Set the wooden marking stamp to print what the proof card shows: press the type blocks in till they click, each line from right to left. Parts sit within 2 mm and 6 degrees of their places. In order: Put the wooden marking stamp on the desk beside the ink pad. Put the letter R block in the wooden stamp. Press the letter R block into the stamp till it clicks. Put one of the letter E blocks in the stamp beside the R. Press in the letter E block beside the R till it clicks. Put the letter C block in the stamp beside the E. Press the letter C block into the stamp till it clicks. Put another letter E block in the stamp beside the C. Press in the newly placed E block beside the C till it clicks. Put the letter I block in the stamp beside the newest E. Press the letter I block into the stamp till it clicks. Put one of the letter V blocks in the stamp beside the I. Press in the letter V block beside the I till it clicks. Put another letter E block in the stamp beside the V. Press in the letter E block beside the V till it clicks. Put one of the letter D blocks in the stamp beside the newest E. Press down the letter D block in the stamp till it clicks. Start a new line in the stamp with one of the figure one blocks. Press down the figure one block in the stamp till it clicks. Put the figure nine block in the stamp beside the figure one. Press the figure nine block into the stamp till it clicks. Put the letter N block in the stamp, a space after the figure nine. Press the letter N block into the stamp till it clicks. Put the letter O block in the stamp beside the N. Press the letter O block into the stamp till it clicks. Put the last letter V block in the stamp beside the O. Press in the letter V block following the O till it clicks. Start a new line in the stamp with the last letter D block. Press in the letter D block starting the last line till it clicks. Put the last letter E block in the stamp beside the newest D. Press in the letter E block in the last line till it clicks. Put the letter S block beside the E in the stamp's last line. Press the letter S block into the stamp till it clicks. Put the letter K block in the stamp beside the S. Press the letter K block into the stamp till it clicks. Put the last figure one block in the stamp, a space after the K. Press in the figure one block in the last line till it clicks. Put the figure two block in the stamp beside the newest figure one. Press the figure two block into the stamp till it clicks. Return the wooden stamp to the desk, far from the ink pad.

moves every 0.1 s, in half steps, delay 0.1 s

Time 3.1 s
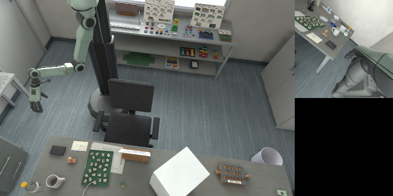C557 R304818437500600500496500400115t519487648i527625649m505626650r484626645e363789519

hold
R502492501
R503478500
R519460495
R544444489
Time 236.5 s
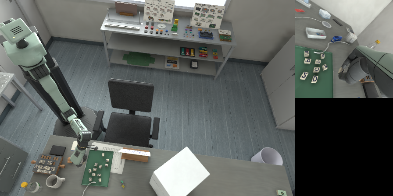C557 R390845331500600500447500415006t520538648i521574650m508553577r487551568e353828419

R383472499500474500500
R382486500502474501500
R381502502502476501500
R382516500500476500500
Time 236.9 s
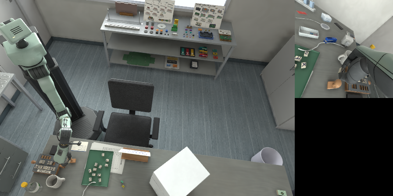C557 R368840331501600500462500407007t520538648i521574650m508554576r486552568e342833422

R389534498499476502500
R400546500499478502500
R425554501500484500500
R449554500500490500500
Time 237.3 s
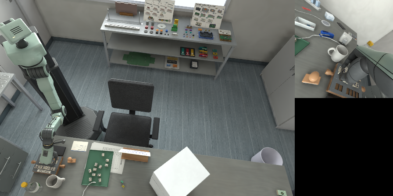C557 R344846331500600500480500402007t520538648i521574650m508554576r486552568e329837430

R474544500
R490528500
R497514500499500502500
hold
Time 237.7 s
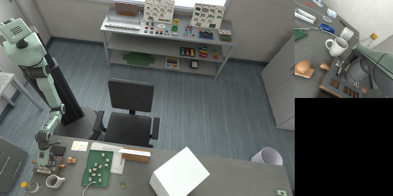C557 R336856331501600500484500401007t520538648i521574650m508554576r486552568e326839436

Rt502511497
hold
hold
R502502501
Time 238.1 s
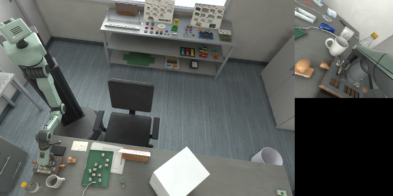C557 R336856331500600500485500401007t520538648i521574650m508554576r486552568e326839437

R503508503500502500500
R503514503
R502516501
R500512500
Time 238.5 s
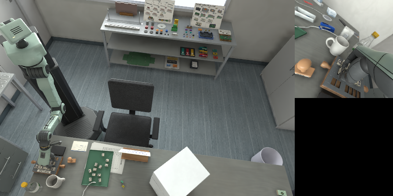C557 R337858331500600500484500401007t520538648i521574650m508554576r486552568e326839438

R500508500
hold
hold
hold
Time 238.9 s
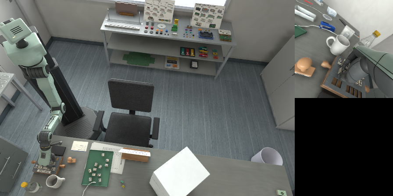C557 R337859331500600500484500401006t520538648i521574650m508554576r486552568e326839438

R500498500
R500492500
hold
R499498502
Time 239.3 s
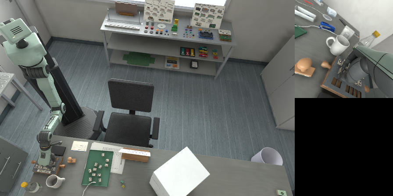C557 R337858331500600500484500401007t520538648i521574650m508554576r486552568e326839438

R499502502
R499506502
R500508500
R500506500
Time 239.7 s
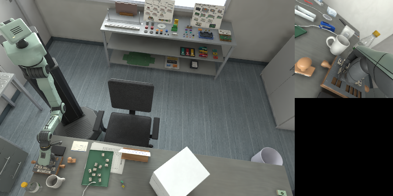C557 R336859331500600500484500401006t520538648i521574650m508554576r486552568e326839438

R500504500
hold
hold
Rt502509498i501492498
R500502503t500503499i500497499
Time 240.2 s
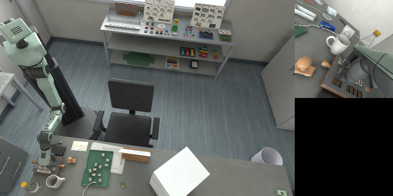C557 R336860331500600500484500401007t520538648i521574650m508554576r486552568e326839439

Rt500499500i500501500
R500498503
R500496503t500499500
R500496503t500499500i500501500
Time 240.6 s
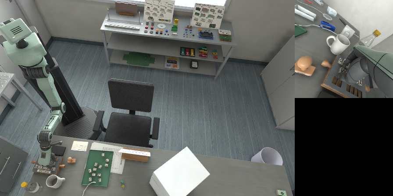C557 R337860332500600500484500401008t520537648i521576650m508554576r486552568e326839439

R500490503t500498500i500502500
R500482500t500498500
R502478501503500500500
R501482506508500499500t500498500m500499505r500498505
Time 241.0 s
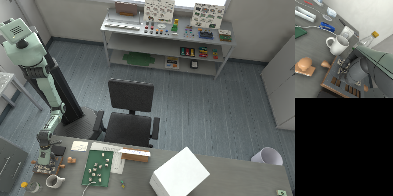C557 R337857332500600501484501401011t520535648i521578650m508554576r486552568e326839438

R501490511512500497500i499501500m500500507r500499506
R502498517514500498500m500500507r500499506
R503504518m500500505r501499506
R502508514504500498500m500501504r501498505
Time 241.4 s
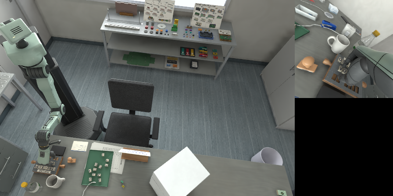C557 R337856336501600509484509402013t520534648i521579650m508553584r486550575e326838435

R501512508503500500500m500500503r501498504
R500514503504500501500m499500503
R500514500r500500501
R499516502503500500500t500499501m500500502
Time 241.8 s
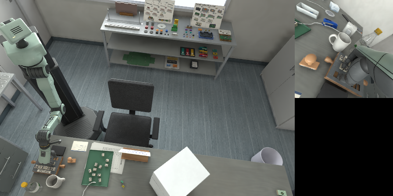C557 R337857336501599510484510402012t520534648i521578650m508553588r487548579e326838435

R499516504i500502501m500500502
hold
Ri499503501
hold
R502514504
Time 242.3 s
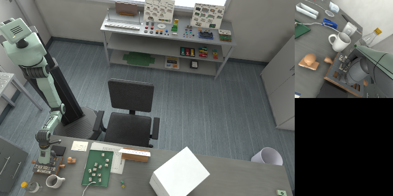C557 R337857336502600509484510402013t519533649i521578650m508553589r487548579e326839436

R500504503i499504501
R502496501500500500500
R500494500
R500496500i500501500
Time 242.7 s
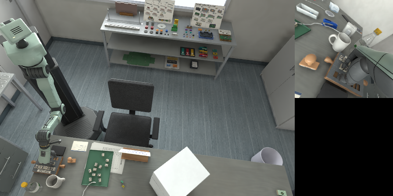C557 R337857337502600509484509402015t519533649i520581651m508553590r487548579e326839436

Ri500499500
Ri500498500r500500501
R501498498
R503486497500498500500
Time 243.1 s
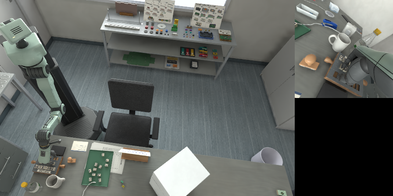C557 R337856336502600510484510402014t519533649i520580651m508553590r487548580e326839436

R505474494500492500500
R518474478500476503500
R534480461499458504500
R548488449498444506500
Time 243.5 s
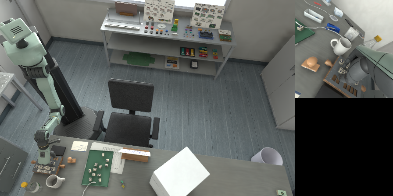C557 R341851332498600509501509400014t519533649i520579651m508553590r487548580e327837429

R555494444497434507500
R558498447495430506500
R559500452493428505500
R558500462493428505500
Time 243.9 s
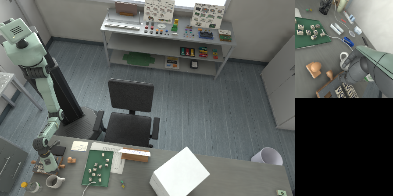C557 R353851320489599503550508414014t519533649i520579651m508553590r487548580e329832416

R558502467493428502500
R558502472492430501500
R558504479492430501500
R558504488492428501500
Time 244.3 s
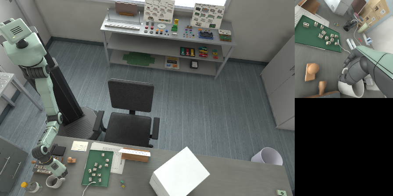C557 R366851313488599491587507451014t519533649i520579651m508553590r487548580e331827406

R557504492493428499500
R558504498493428497500
R557504502493430497500
R557504509493430497500
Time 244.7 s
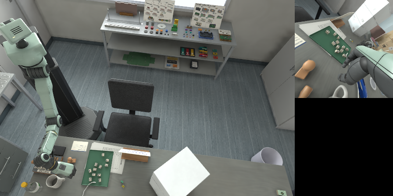C557 R379852312496598480600505503014t519533649i520579651m508553590r487548580e335820397

R557504515494430495500
R558504521494430495500
R557506525495428493500
R557506531495428493500
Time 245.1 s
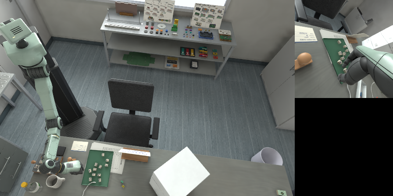C557 R392853317511597477584503555014t519533649i520579651m508553590r487548580e341813390

R558506536496430492500
R557506541498432493500
R555508544498434493500
R549508542499442494500
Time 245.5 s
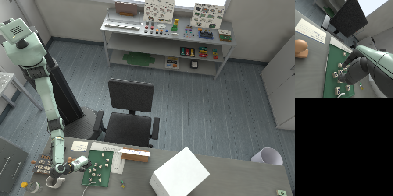C557 R406855326527595485545501589014t519533649i520579651m508553590r487548580e350805385

R540510537501454496500
R526510526501468496500
R513510516500482497500
R505504507
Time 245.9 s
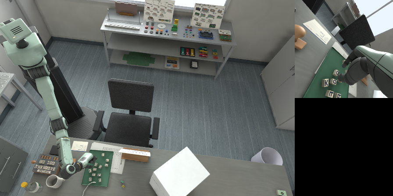C557 R412857332533594493521500598014t519533649i520579651m508553590r487548580e356800383

R502500501500498500500
hold
hold
hold
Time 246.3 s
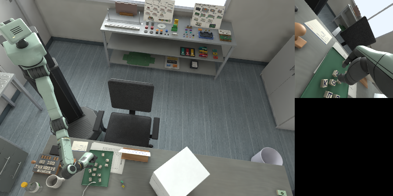C557 R412857332533594493519500598014t519533649i520579651m508553590r487548580e357800383

R503502503500504500500
R505506504500510500500
R505510504500518500500
R505514504502524501500
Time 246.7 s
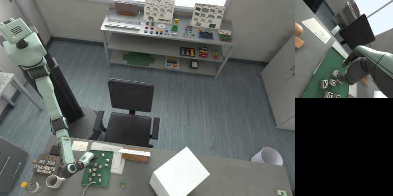C557 R413858333532594491527500596014t519533649i520579651m508553590r487548580e356803385

R503520503502526501500
R500524503500524500500
R500530503498516499500
R502534501
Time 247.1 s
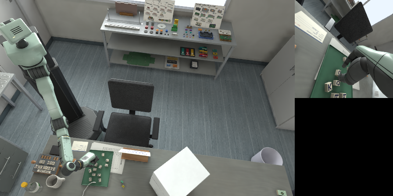C557 R413863333530594486543500591014t519533649i520579651m508553590r487548580e353809389

R500526500
R500518500500498500500
R504508498500486500500
R509502495500472500500
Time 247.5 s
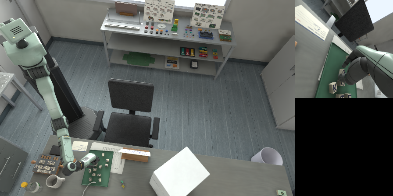C557 R414868333530594487539500592014t519533649i520579651m508553590r487548580e354807388

R511498493500468500500
R507498495500472500500
R503498497500484500500
hold
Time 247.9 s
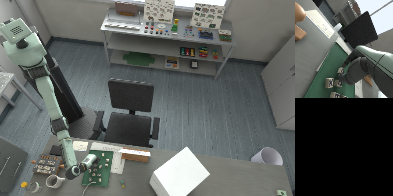C557 R416868332533594494520500598014t519533649i520579651m508553590r487548580e359795381

hold
hold
Rt500503500i501496500
Rt500506500i501493500
Rt500506500i501493500
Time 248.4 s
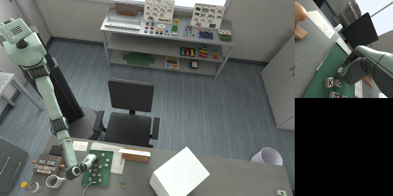C557 R416868332532594494520500598012t519534649i521577651m508553590r487548580e359795381

Rt500506500i501493500
Rt500504498i500494498r500500499
Rt501509497i501490497m500499497r500500497
Rt501514495i502486495m500500496r500500496
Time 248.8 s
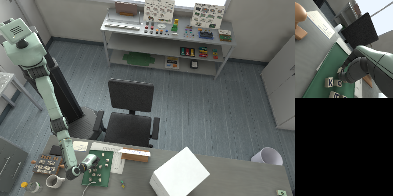C557 R415867332533594493520500598008t519536649i521573651m508553590r487549580e359795381

Rr500500496
Rt501515496i502486495m500500496r500500496
Rm500500496r500500497
R500498500m500500496r500500497
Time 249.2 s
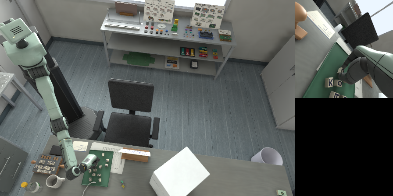C557 R415868332532594493520500598007t519537649i521573650m508553585r487549575e359795381

R498486499t502515496m500500496r500501497
R494472498500504500500
R480460489500516500500m500500496r500501497
R467454481500526500500
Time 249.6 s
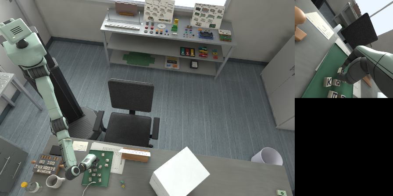C557 R415863331532594492523500597007t519537649i521573650m508553580r487550571e357799383

R454454474500536500500m500500497r500501497
R438462468500548500500
R428468465500556500500
R419474466500564500500m500501499r499501499
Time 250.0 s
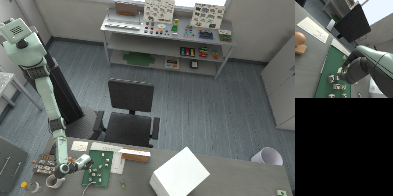C557 R403854325528594482552501586007t519537649i521573650m508553577r487551568e346809387

R415478468500570500500
R413484474501572498500
R415486478500572500500
R417490485500572500500
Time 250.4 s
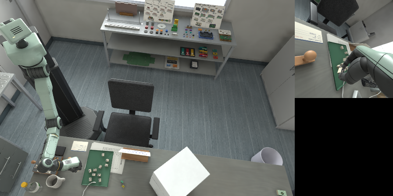C557 R387850318518594472584500554007t519537649i521573650m508554576r486551567e336818394

R418492491500572500500
R418494496499572502500
R420496500499572502500
R420498507499572502500
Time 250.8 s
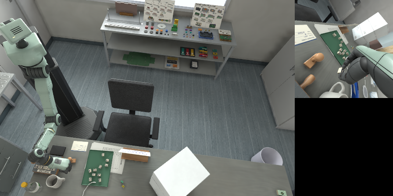C557 R365847316498595467600500495007t519537649i521573650m508554576r486551567e327829410

R420500513499570502500
R421500519499570502500t503515496i502487496
R423502523499572502500
R422504530500572503500
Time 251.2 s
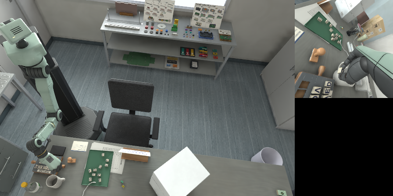C557 R347847319482595473583500445007t519537649i521573650m508554576r486551567e325835424

R423506535500572503500
R423508541499572504500
R423510548500572503500
R423514554500570503500
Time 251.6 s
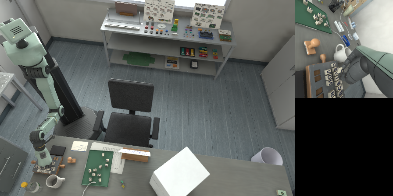C557 R330848328470594486542500409007t519537649i521573650m508554576r486551567e324839436

R427518556500568503500
R437522552502560504500
R451524545502548504500
R467524532502532504500
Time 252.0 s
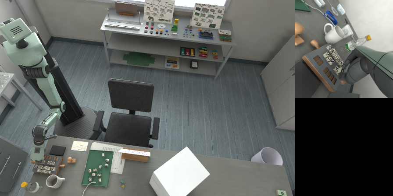C557 R316852339468595500500499400007t519537649i521573650m508554576r486551567e324840443

R483520517503516503500
R494514508502506501500
hold
hold
